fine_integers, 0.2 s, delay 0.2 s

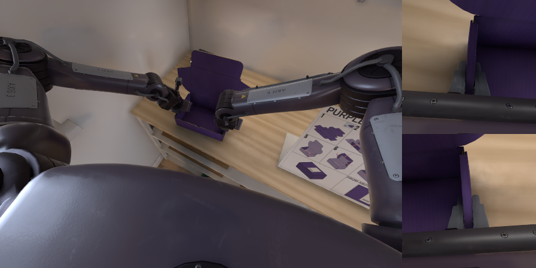R 519 -13 36, 54 -8 -84, -14 -99 0, 9. L 552 219 38, 55 -7 -83, -13 -99 0, 9. Base. Camera 112 17 630, 45 12 -88, 26 -97 0
51929,-1325,3620,29692,-2056,8725,934,55241,21948,3803,29680,-1875,8923,912,0,0,0

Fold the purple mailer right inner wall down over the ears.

52696,-1845,3990,29549,-1943,9281,752,55731,21406,4093,29532,-1899,9338,725,-6,5,-2
